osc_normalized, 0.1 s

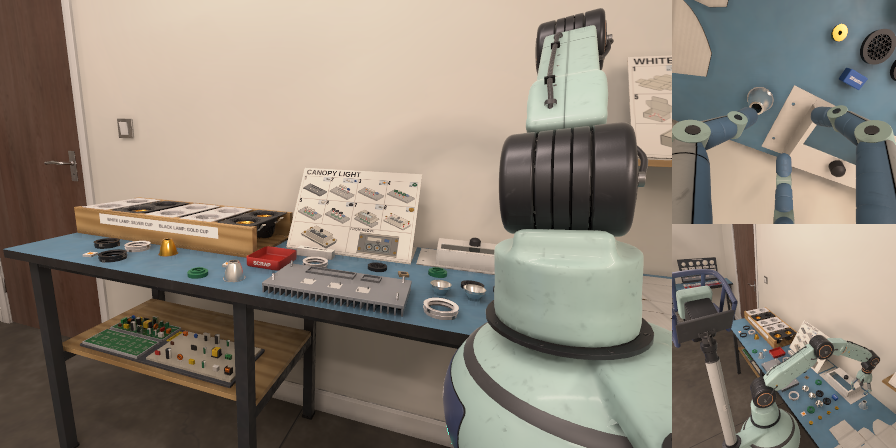R -195 -611 958, 1 1 -100, 100 -8 1, 61, tips 0 -39 146, 34 20 146, -33 19 147. Base. Camera 101 452 1150, 28 -93 -22, -96 -29 3

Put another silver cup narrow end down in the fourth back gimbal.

[0.000, 0.000, 0.000, 0.000, 0.000, 0.000, 0.13, 0.000, 0.000, 0.000, 0.000, 0.000, 0.000, 0.000, 0.000, 0.000, -0.022, -0.001, 0.000]
